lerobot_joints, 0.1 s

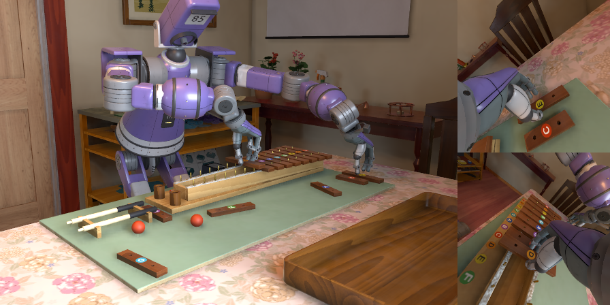R joints 117 26 -91 93 108 -56 -42, 482 47 97, 0 0 -100, -18 98 0, 24, tips 16 27 124, 24 66 125, 6 66 125, -10 43 56. L joints 114 38 -95 52 57 -94 117, 618 425 42, 0 0 -100, 18 -98 0, 36, tips 15 -21 125, 24 -73 125, 6 -72 125, -10 -40 66. Torso joints 331. Base. Camera 1626 -759 448, -82 53 -23, 54 84 0
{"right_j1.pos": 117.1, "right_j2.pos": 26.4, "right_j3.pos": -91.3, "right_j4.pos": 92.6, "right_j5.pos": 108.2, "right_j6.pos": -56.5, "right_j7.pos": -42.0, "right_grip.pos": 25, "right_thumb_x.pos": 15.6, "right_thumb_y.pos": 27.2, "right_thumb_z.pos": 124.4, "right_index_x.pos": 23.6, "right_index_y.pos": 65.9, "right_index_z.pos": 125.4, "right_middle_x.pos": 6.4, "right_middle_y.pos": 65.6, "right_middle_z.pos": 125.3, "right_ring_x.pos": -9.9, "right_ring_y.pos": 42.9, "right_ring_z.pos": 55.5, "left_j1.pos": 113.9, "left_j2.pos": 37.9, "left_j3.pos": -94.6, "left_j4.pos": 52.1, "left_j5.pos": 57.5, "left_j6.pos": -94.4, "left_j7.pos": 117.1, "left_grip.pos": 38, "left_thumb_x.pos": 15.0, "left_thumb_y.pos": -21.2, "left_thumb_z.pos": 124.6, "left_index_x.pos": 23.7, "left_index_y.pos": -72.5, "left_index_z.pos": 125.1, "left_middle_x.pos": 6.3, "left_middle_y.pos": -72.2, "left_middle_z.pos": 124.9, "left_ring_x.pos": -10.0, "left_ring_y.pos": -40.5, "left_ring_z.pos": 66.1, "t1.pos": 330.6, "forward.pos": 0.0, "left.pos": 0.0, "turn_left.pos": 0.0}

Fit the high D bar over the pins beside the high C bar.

{"right_j1.pos": 116.5, "right_j2.pos": 26.4, "right_j3.pos": -91.4, "right_j4.pos": 92.4, "right_j5.pos": 107.9, "right_j6.pos": -56.2, "right_j7.pos": -42.3, "right_grip.pos": 9, "right_thumb_x.pos": 16.5, "right_thumb_y.pos": 38.0, "right_thumb_z.pos": 122.0, "right_index_x.pos": 22.9, "right_index_y.pos": 60.7, "right_index_z.pos": 124.2, "right_middle_x.pos": 6.1, "right_middle_y.pos": 59.6, "right_middle_z.pos": 123.3, "right_ring_x.pos": -9.9, "right_ring_y.pos": 42.9, "right_ring_z.pos": 55.4, "left_j1.pos": 113.9, "left_j2.pos": 37.9, "left_j3.pos": -94.6, "left_j4.pos": 52.1, "left_j5.pos": 57.5, "left_j6.pos": -94.4, "left_j7.pos": 117.1, "left_grip.pos": 37, "left_thumb_x.pos": 14.8, "left_thumb_y.pos": -20.5, "left_thumb_z.pos": 124.5, "left_index_x.pos": 23.7, "left_index_y.pos": -71.9, "left_index_z.pos": 125.0, "left_middle_x.pos": 6.3, "left_middle_y.pos": -72.3, "left_middle_z.pos": 124.9, "left_ring_x.pos": -10.0, "left_ring_y.pos": -40.5, "left_ring_z.pos": 66.2, "t1.pos": 330.6, "forward.pos": 0.0, "left.pos": 0.0, "turn_left.pos": 0.0}
